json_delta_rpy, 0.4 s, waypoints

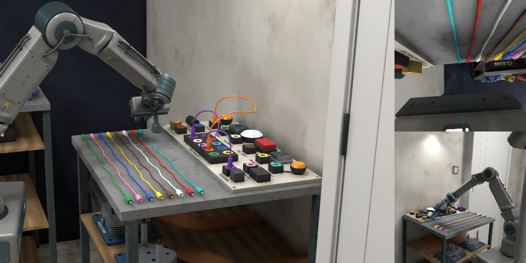R 517 327 56, -15 80 -58, -98 -19 0, 18. Base. Camera 314 -1588 606, 18 94 -29, 98 -19 2

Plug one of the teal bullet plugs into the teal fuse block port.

{"arm": {"position": {"x": 0.7, "y": 2.5, "z": -40.3}, "rotation": {"roll": 0.3, "pitch": -0.4, "yaw": -0.2}}, "base": {"forward": 0.1, "left": 0.0, "turn_left": 0.0}}
